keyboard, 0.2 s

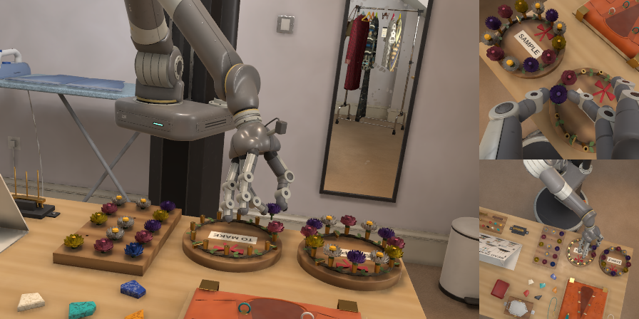R 97 361 950, 33 83 -45, -80 -2 -60, 29, tips 0 -28 176, 30 98 175, 0 24 178, -30 95 176. Camera 453, 2 28 96, 100 -8 0

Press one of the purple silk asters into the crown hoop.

> x15
